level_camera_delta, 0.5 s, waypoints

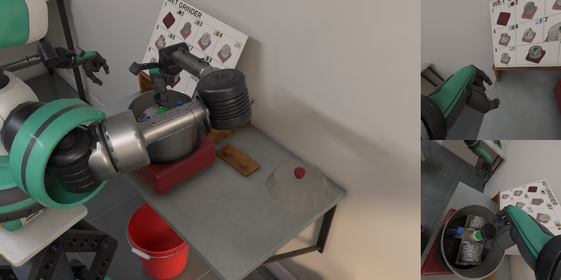R -148 779 1066, 0 100 -1, -42 0 91, 24, tips 15 20 124, 15 75 126, 6 45 63, -10 43 56, -22 42 51. L -371 855 1289, 42 91 7, -28 20 -94, 24, tips 15 -20 124, 15 -74 125, 6 -43 74, -10 -41 66, -21 -39 60. Base. Camera 1050, 0 67 75, 100 0 0

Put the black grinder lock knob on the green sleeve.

R503502499499596499485t501508499i501486498m500500500r500499501l500500500 L501499500500500500501t500500500i500501500m500500500l500500500 B500500500
